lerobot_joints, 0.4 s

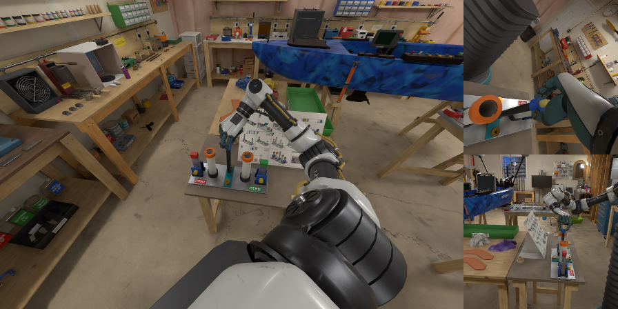R joints 23 59 99 110 -100 -81, 413 -354 1102, 21 21 -96, -22 96 16, 24, tips 14 21 124, 24 58 126, 6 61 126, -10 43 56, -22 41 51. Torso joints 444. Base. Head -41 47. Camera 51 -59 1546, 51 -45 -73, -66 -75 0
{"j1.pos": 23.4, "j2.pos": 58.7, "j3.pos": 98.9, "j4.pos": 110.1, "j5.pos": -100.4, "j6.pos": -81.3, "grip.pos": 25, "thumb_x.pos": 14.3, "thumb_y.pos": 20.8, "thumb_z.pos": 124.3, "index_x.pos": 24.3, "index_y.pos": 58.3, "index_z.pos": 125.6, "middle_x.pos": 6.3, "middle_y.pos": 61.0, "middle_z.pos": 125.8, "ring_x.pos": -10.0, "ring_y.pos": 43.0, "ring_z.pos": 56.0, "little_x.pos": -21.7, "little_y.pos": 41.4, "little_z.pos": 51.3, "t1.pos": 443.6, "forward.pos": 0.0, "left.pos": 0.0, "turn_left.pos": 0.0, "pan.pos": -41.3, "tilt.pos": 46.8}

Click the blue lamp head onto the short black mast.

{"j1.pos": 23.1, "j2.pos": 58.0, "j3.pos": 98.6, "j4.pos": 109.0, "j5.pos": -101.0, "j6.pos": -81.3, "grip.pos": 9, "thumb_x.pos": 15.4, "thumb_y.pos": 35.0, "thumb_z.pos": 121.2, "index_x.pos": 22.8, "index_y.pos": 51.5, "index_z.pos": 123.4, "middle_x.pos": 6.0, "middle_y.pos": 53.9, "middle_z.pos": 123.1, "ring_x.pos": -10.5, "ring_y.pos": 42.6, "ring_z.pos": 55.5, "little_x.pos": -21.3, "little_y.pos": 41.4, "little_z.pos": 51.2, "t1.pos": 443.6, "forward.pos": 0.0, "left.pos": 0.0, "turn_left.pos": 0.0, "pan.pos": -41.1, "tilt.pos": 46.8}
